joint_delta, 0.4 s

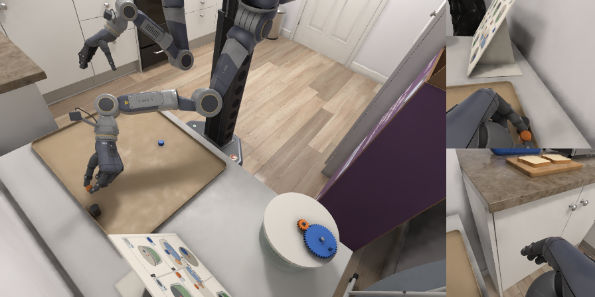R joints -65 18 69 129 -17 -90 41, 449 -199 159, 33 39 -86, 67 -74 -7, 96, tips 15 -12 123, 21 106 124, 4 106 125, -13 107 122, -28 104 102. L joints 4 50 -44 48 -22 -78 141, 717 207 75, 70 1 -72, 2 -100 0, 6, tips 15 -31 125, 16 -59 126, 7 -44 66, -10 -41 58, -22 -41 53. Torso joints 506. Base. Camera 786 674 726, -55 -37 -75, -68 72 14

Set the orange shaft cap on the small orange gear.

R499498501499501501501500 L638450482727508410386494t502487496i502513496m500500498r500498498l500499499
